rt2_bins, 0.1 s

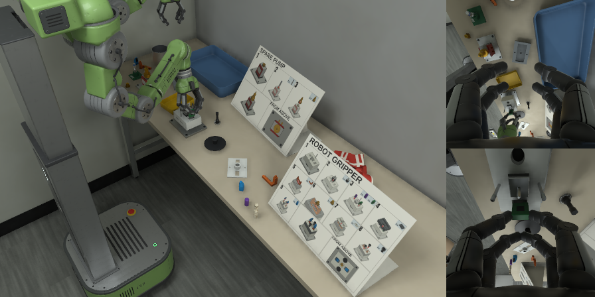R 433 -96 109, -2 -31 -95, 100 -1 -2, 20, tips 18 -18 146, 18 18 147, -18 6 143, -18 -6 142. L 586 288 321, 0 0 -100, 97 -26 0, 40, tips 18 28 146, 18 -28 146, -18 -28 146, -18 28 147. Base. Camera -256 -1252 1124, 43 60 -68, 81 -59 -1

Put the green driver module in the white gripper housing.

0 128 128 127 128 128 128 244 128 128 128 128 128 128 128 128 128 128 128 128 128 128 128 128 128 128 175 128 128 128 128 128 128 128 128 128 128 128 128 128 128 128
